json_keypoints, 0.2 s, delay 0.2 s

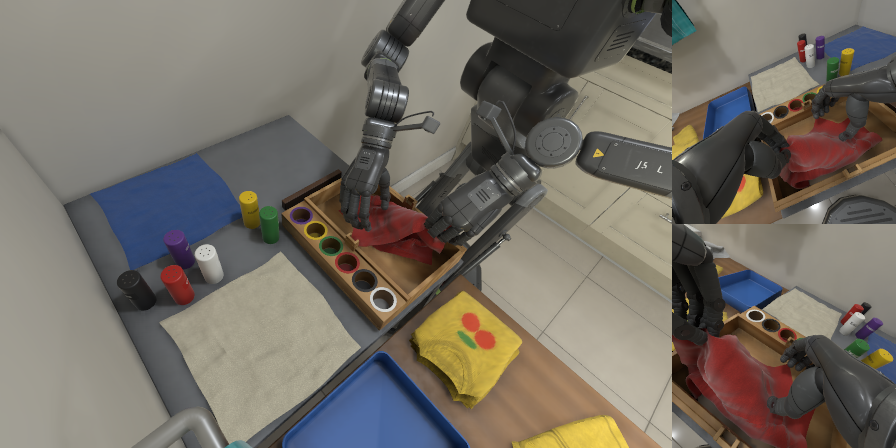R 415 94 70, -13 31 -94, 93 37 -1, 57, tips 15 11 124, 21 83 125, 4 83 125, -13 84 122, -28 86 110. L 357 193 124, -1 -31 -95, -98 -17 7, 0, tips 15 -47 121, 17 -59 126, 4 -54 124, -12 -51 122, -28 -53 109. Base. Camera 755 425 608, -37 -50 -78, -86 50 8
{"right": {"points": [430.9, 56.4, 182.5, 379.2, 79.8, 69.9, 450.8, 108.4, 69.4], "thumb": [14.9, 10.8, 124.3], "index": [21.3, 82.8, 125.2], "middle": [3.7, 83.0, 125.3], "ring": [-12.9, 83.7, 121.9], "little": [-27.8, 85.9, 109.5]}, "left": {"points": [358.3, 230.4, 238.3, 346.8, 190.9, 125.1, 366.5, 194.3, 123.7], "thumb": [14.8, -47.2, 120.7], "index": [17.0, -58.8, 125.7], "middle": [3.6, -53.6, 123.7], "ring": [-12.4, -51.2, 122.1], "little": [-28.1, -53.0, 109.4]}, "base": [0.0, 0.0, 0.000]}

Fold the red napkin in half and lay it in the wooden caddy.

{"right": {"thumb": [15.0, 10.6, 124.3], "index": [21.2, 82.3, 125.2], "middle": [3.8, 82.4, 125.3], "ring": [-12.9, 83.3, 121.9], "little": [-27.4, 85.4, 109.5]}, "left": {"points": [358.2, 230.4, 238.3, 346.8, 190.9, 125.2, 366.5, 194.3, 123.7], "thumb": [18.7, -68.2, 109.4], "index": [19.6, -38.8, 117.5], "middle": [4.7, -48.5, 121.5], "ring": [-12.4, -51.8, 122.1], "little": [-28.0, -52.9, 109.4]}}
